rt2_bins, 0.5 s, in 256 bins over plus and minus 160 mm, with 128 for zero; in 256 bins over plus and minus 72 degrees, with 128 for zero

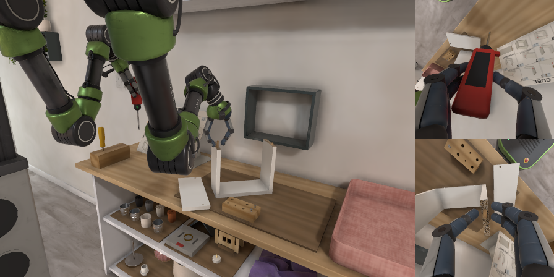R 567 -81 1015, 0 0 -100, -71 71 0, 21, tips 0 -19 145, 12 19 146, -12 18 147. L 503 272 1175, 29 -37 -88, 70 71 -7, 35, tips 0 19 141, 12 -33 148, -12 -32 148. Base. Camera -209 -552 1314, 79 53 -30, 56 -83 1

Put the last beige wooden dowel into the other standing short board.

0 127 129 140 128 128 128 214 128 128 128 128 129 128 128 128 128 128 128 128 128 128 128 215 128 128 128 128 128 128 128 128 128 128 128 128
